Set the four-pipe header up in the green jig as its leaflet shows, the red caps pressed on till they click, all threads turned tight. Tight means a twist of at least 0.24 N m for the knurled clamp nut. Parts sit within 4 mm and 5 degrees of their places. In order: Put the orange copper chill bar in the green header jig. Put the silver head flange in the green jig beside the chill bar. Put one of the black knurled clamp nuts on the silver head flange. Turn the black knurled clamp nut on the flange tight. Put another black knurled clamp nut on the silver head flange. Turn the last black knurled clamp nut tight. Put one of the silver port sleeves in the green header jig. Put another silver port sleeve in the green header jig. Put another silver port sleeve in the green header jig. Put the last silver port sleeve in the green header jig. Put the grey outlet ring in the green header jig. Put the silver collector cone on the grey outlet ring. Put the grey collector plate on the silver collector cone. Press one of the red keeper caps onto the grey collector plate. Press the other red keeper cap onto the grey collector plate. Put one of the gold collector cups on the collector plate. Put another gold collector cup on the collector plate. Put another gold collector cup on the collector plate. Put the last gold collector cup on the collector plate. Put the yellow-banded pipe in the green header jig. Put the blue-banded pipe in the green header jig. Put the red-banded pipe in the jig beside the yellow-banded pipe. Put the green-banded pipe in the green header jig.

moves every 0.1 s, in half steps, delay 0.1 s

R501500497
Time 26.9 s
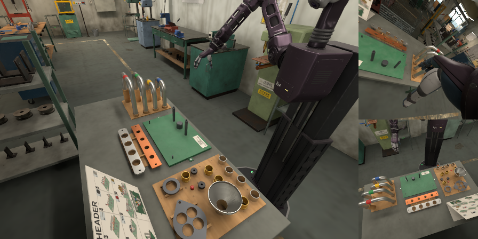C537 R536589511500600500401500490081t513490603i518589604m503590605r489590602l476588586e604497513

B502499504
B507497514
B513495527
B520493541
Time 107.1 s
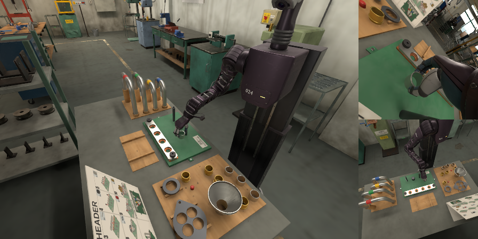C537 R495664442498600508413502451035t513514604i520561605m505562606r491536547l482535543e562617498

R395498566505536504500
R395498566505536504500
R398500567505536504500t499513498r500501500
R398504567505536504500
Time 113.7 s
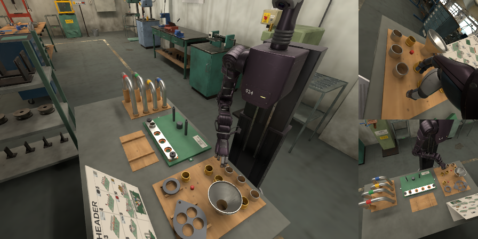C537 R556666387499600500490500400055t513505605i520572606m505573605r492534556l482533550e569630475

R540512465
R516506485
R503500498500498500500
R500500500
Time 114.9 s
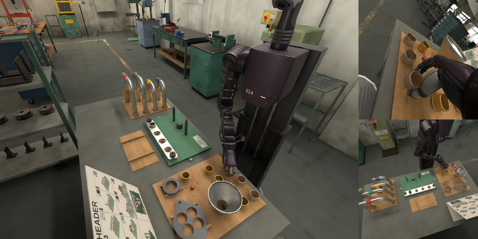C537 R560676383500600500498500400045t513510605i520567606m505567605r492534556l482533550e568631472

R501502497t500504500i500495500m500495500
Rt500504500i500494500m500495500
Rt500504500i500494500m500495500
Rt499500500i500499500m500499500
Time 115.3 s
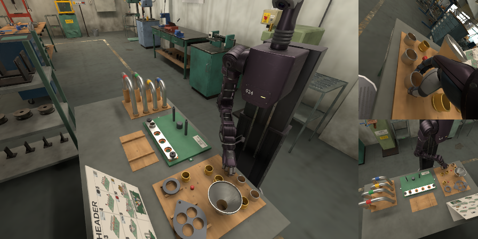C537 R560676383500600500498500400037t513512605i520561606m505562606r492534556l482533550e568631472

Rt500506499i499498499m500499499r500500499
Rt501511499i499496499m500497499r500500498l501500498
Rt501514498i499494499m500495499r500500497
Rm500494499
Rt501511498i499493499r500500498l501500498
R502492499t500509499i499494499r500500498
R502474499r500500498l500500498
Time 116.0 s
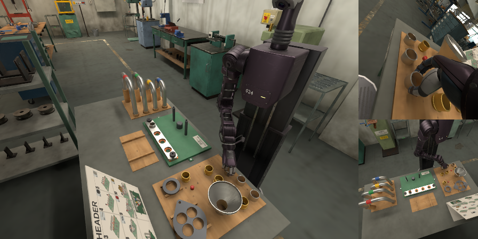C537 R560676383500600500498500400036t513514605i520561606m505562605r492533553l483533547e568631472

R492454505500506500500r500500498l500500498
R473438517501518502500i500495499m500495499r500500498
R450436534504530502500
R432444546504536502500t501512498i500495499r500501498l500501498
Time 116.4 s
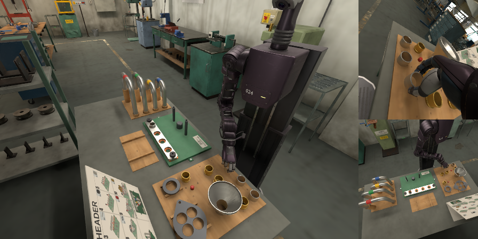C537 R557667385500600500490500400036t513513605i520561605m505562605r492533550l482533545e570630474

R421456555504540502500t501513498i499494499m500494498e510488527
R414468559502540503500t501514498
R411480561505542504500r500501499l500501499
R407488563505542504500
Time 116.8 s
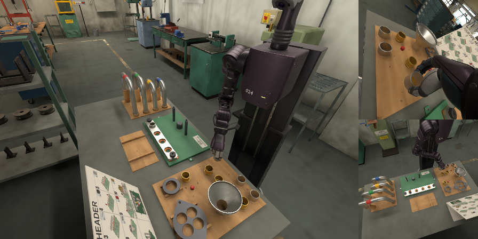C537 R542659396499600502465502406035t513514605i520561605m505562605r492534549l482534544e570628480

R409494562505540504500
R409500562503540505500
R409504562503540505500r499501499
R407508563504540502500
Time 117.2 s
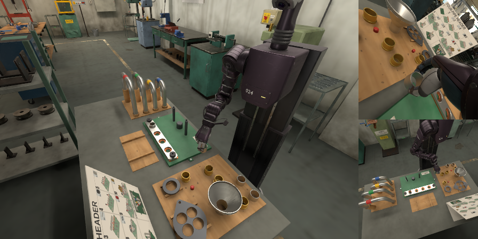C537 R524658409498600505441503419035t513514605i520561605m505562605r492535548l482535543e568625485

R409510562504540502500
R409514562505540504500
R409514562503540505500
R409514562503542505500
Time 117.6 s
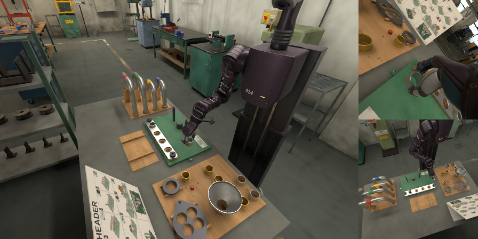C537 R507660422498600508422503438035t513514605i520561605m505562605r491536547l482535543e565625486

R409512562505542504500
R409512562505540504500
R409510562505540504500
R409508562505540504500
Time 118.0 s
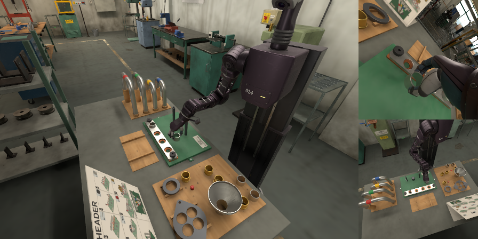C537 R489663434498599510408502461035t513514605i520561605m505562605r491536547l482535543e560626483

R409508562505540504500
R409510562502540503500
R414514559502540503500
R424518553504536502500
